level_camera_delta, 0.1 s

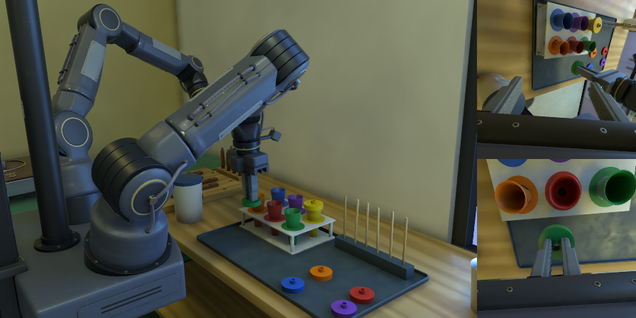R 16 446 1192, 5 100 3, 58 0 -81, 12. L -71 321 1402, 38 76 -52, 45 -65 -62, 91. Base. Camera 1380, -1 28 96, 100 4 0

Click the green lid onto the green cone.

R548489483503500495488 L500500500 B500500500
